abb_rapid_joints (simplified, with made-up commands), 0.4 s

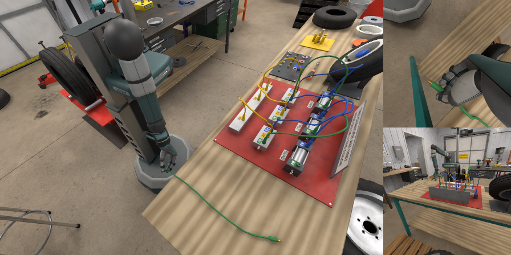R joints 33 56 133 -35 -117, 365 -244 814, 20 -78 -60, 35 63 -70, 8, tips 15 30 125, 24 57 125, 6 50 126. Torso joints 739. Base. Camera 714 -446 1570, -39 49 -78, 84 53 -8
MoveAbsJ [33.3,56.1,132.9,-35.3,-116.7], v10, fine, tool0;
g_MoveTo 8.2;
Set_thumb [15.0,30.4,124.8];
Set_index [24.2,56.9,125.1];
Set_middle [6.5,50.3,126.1];
Set_torso [738.8];
Set_base [0.0,0.0,0.0];

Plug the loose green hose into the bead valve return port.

g_MoveTo 0.0;
Set_thumb [16.1,42.9,121.7];
Set_index [22.6,52.8,124.2];
Set_middle [6.5,47.3,123.1];
Set_base [0.1,0.0,0.0];
